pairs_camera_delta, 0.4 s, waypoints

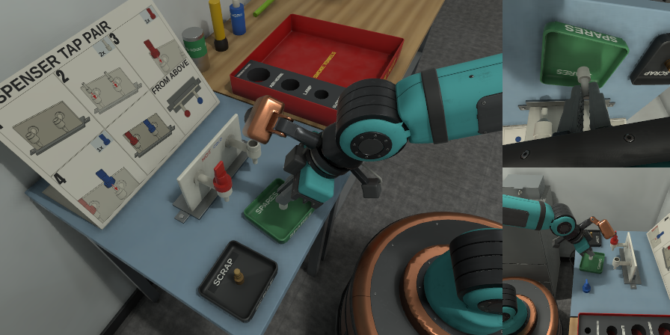R 59 48 603, -42 48 77, -19 78 -60, 9. Camera 577, -8 -62 -78

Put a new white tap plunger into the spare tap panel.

position x=-31 y=-83 z=-24 rotation rx=+0.4 ry=+3.2 rz=+4.2 grip=-9
